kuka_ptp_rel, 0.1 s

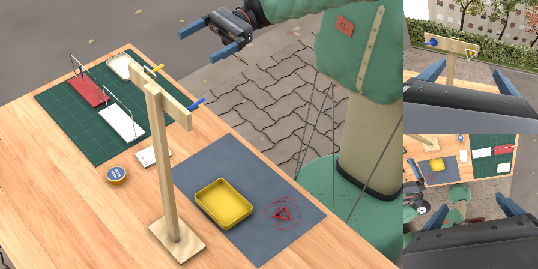R joints 4 134 27 106 -38 101 -149, 509 -393 739, 0 0 -100, 0 -100 0, 110. L joints 140 11 -117 129 -144 87 127, 650 -123 550, 99 -10 -3, -10 -99 0, 110. Torso joints 631. Camera 1364 694 1386, -45 -52 -72, -72 69 -5

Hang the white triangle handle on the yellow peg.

L: PTP_REL {A1 0.07, A2 0.00, A3 0.21, A4 0.23, A5 0.18, A6 0.24, A7 0.02}
